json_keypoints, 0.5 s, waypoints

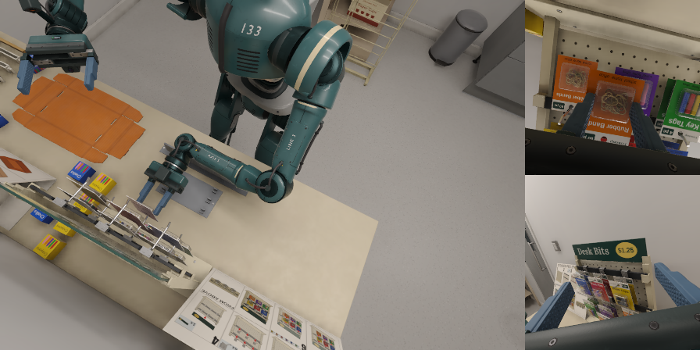R 483 -149 411, 65 76 1, 76 -65 1, 110. L 532 51 118, 97 21 -14, -21 98 1, 49. Base. Camera 542 391 878, -36 -19 -91, -63 77 9
{"right": {"points": [405.1, -240.2, 409.7, 433.9, -106.8, 410.6, 532.5, -191.3, 411.5]}, "left": {"points": [416.0, 25.5, 134.9, 524.7, 84.5, 118.2, 539.3, 17.6, 117.3]}, "base": [0.0, 0.0, 0.000]}

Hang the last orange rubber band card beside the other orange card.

{"right": {"points": [405.1, -240.2, 409.6, 433.9, -106.8, 410.5, 532.5, -191.3, 411.4]}, "left": {"points": [424.5, -3.7, 132.8, 533.3, 54.3, 116.9, 547.6, -8.9, 116.1]}}
